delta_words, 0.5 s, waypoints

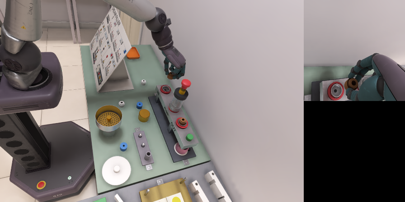R 177 466 569, 0 100 0, 95 0 -31, 19, tips 15 30 124, 24 64 125, 5 65 125, -10 43 56, -22 42 51. Base. Camera 1476, 15 75 64, 98 -19 0

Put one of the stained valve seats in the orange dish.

R up 98 away 1 close 15t503526490i497486495m500487495r500499500l501500501 B500500500
